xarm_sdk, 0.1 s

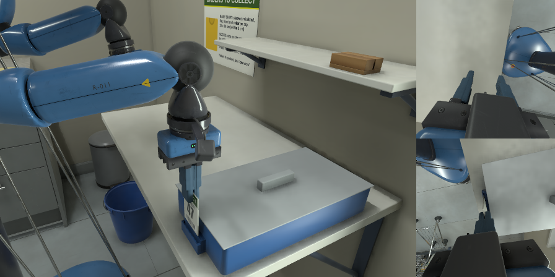R 381 -265 942, 0 0 -100, 98 20 0, 1. L 322 117 1004, 18 -18 -97, -98 -12 -16, 50. Base. Camera 286 -679 1257, 26 86 -44, 96 -29 1
right.set_servo_cartesian([381.1, -265.3, 941.6, -180.0, -0.1, 101.4])
right.set_gripper_position(8)
left.set_servo_cartesian([322.1, 116.7, 1003.8, -170.4, -11.1, -85.0])
left.set_gripper_position(455)
base.move(0.0, 0.0, 0.0)

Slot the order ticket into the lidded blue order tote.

right.set_servo_cartesian([381.2, -265.3, 936.3, -180.1, -0.3, 101.4])
right.set_gripper_position(0)
left.set_servo_cartesian([322.2, 116.7, 1003.8, -170.5, -11.1, -85.0])
base.move(-0.1, 0.0, 0.0)
